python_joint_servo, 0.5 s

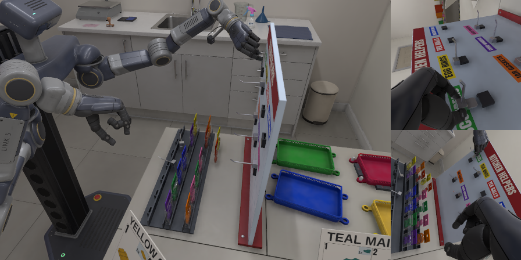R joints 63 95 -30 93 105 -101 -18, 427 -261 391, 29 0 -96, 55 82 17, 15, tips 15 25 125, 15 67 126, 6 43 75, -10 40 66, -21 39 59. L joints 21 106 -36 24 86 -74 -108, 760 212 433, 85 -1 -53, 1 100 0, 6, tips 17 -32 124, 16 -61 125, 6 -45 63, -10 -43 56, -22 -42 51. Torso joints 450. Base. Camera 705 -726 788, -15 78 -60, 98 18 0
right.servo_j([1.102, 1.659, -0.520, 1.626, 1.832, -1.756, -0.318])
right.gripper.move(0.015)
right.move_thumb(0.015, 0.025, 0.125)
right.move_index(0.015, 0.067, 0.126)
right.move_middle(0.006, 0.043, 0.075)
right.move_ring(-0.010, 0.040, 0.066)
right.move_little(-0.021, 0.039, 0.059)
left.servo_j([0.363, 1.847, -0.634, 0.417, 1.507, -1.286, -1.880])
left.gripper.move(0.006)
left.move_thumb(0.017, -0.032, 0.124)
left.move_index(0.016, -0.061, 0.125)
left.move_middle(0.006, -0.045, 0.063)
left.move_ring(-0.010, -0.043, 0.056)
left.move_little(-0.022, -0.042, 0.051)
torso.move(0.450)
base.move(0.000, 0.000, 0.000)

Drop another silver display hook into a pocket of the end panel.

right.move_index(0.015, 0.068, 0.126)
left.servo_j([0.359, 1.807, -0.625, 0.423, 1.505, -1.256, -1.870])
left.move_thumb(0.016, -0.032, 0.124)
left.move_index(0.016, -0.060, 0.125)
left.move_ring(-0.010, -0.044, 0.055)
left.move_little(-0.022, -0.042, 0.052)
